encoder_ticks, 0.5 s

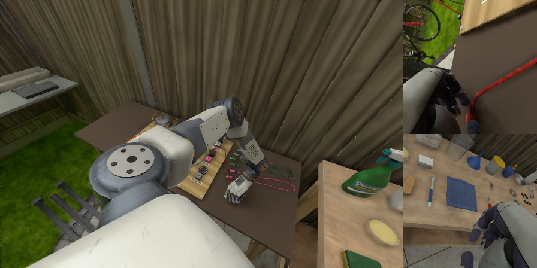R joints -46 70 68 124 79 -79 16, 392 -470 1202, 0 0 -100, 100 0 0, 6, tips 18 32 106, 18 62 108, 7 44 74, -10 40 66, -22 39 59. L joints 78 27 -144 67 139 -67 172, 407 258 808, -9 -35 -93, 97 -25 0, 12, tips 18 -28 107, 17 -66 108, 6 -43 74, -10 -40 66, -21 -39 60. Torso joints 842. Base. Head 58 43. Camera 93 71 1558, 38 62 -69, 85 -52 0
1528,2841,2816,3462,2945,1151,2225,6,18,32,106,18,62,108,7,44,74,-10,40,66,-22,39,59,2939,2361,415,2812,3630,1284,4002,12,18,-28,107,17,-66,108,6,-43,74,-10,-40,66,-21,-39,60,842,0,0,2048,2713,2543

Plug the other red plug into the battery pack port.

1528,2841,2816,3462,2945,1150,2225,7,18,31,106,18,62,107,7,44,74,-10,40,66,-22,39,59,2933,2361,422,2804,3625,1279,4002,11,17,-28,107,17,-66,108,6,-43,75,-10,-40,67,-21,-39,60,842,0,0,2048,2711,2543
